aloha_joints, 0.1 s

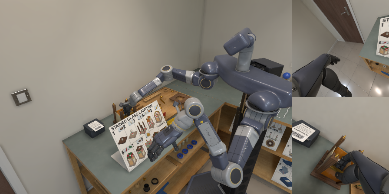R joints 48 86 -107 66 52 -76 101, 593 -444 136, 2 -5 -100, 34 -94 6, 8, tips 15 34 125, 25 57 126, 7 57 125, -10 42 56, -22 42 51. L joints 28 69 -32 98 36 -115 25, 535 210 362, 0 0 -100, -100 0 0, 96, tips 15 12 123, 21 -106 124, 4 -106 125, -13 -107 122, -28 -104 102. Torso joints 580. Base. Camera 733 759 963, -20 -84 -49, -96 26 -4
[0.487, 1.198, -0.556, 1.714, 0.626, -2.012, 0.434, 1.00, 0.015, 0.012, 0.123, 0.021, -0.106, 0.124, 0.004, -0.106, 0.125, -0.013, -0.107, 0.122, -0.028, -0.104, 0.102, 0.830, 1.504, -1.862, 1.160, 0.900, -1.335, 1.758, 0.09, 0.015, 0.034, 0.125, 0.025, 0.057, 0.126, 0.007, 0.057, 0.125, -0.010, 0.042, 0.056, -0.022, 0.042, 0.051, 0.580, 0.000, 0.000, 0.000]

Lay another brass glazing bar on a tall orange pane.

[0.487, 1.198, -0.555, 1.715, 0.626, -2.013, 0.435, 1.00, 0.015, 0.012, 0.123, 0.021, -0.106, 0.124, 0.004, -0.106, 0.125, -0.013, -0.107, 0.122, -0.028, -0.104, 0.102, 0.840, 1.529, -1.839, 1.180, 0.913, -1.359, 1.742, 0.16, 0.015, 0.030, 0.125, 0.024, 0.062, 0.126, 0.007, 0.062, 0.125, -0.010, 0.043, 0.057, -0.021, 0.041, 0.053, 0.580, 0.000, 0.000, -0.001]
